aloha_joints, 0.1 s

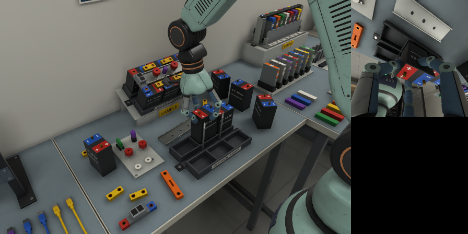R joints 0 20 113 -5 52 95, 383 -13 118, -20 -6 -98, -2 -100 7, 44, tips 0 -26 144, 28 14 145, -30 14 146. Torso joints 289. Base. Camera -11 444 584, 59 -52 -62, -67 -74 -1
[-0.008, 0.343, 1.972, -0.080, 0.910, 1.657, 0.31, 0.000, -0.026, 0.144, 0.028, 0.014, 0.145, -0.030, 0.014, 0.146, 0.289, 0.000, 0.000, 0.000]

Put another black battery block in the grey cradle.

[-0.010, 0.349, 1.974, -0.085, 0.903, 1.664, 0.20, 0.000, -0.014, 0.139, -0.011, 0.002, 0.122, 0.009, 0.001, 0.124, 0.289, 0.000, 0.000, 0.000]
